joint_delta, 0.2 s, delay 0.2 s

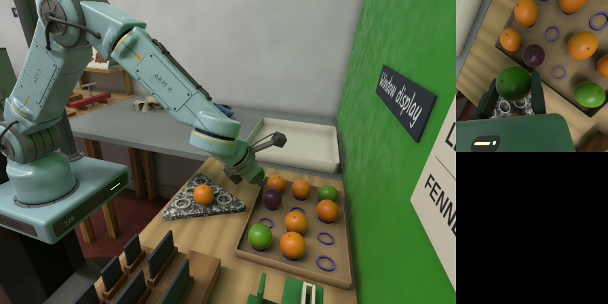R joints 3 39 3 93 -114 -43 -75, 684 86 101, 37 51 -77, 71 -70 -12, 51. Torso joints 474. Base. Camera 773 -408 426, -29 85 -45, 94 33 2

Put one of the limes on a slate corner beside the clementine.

R604505588591559433374499 B500500500
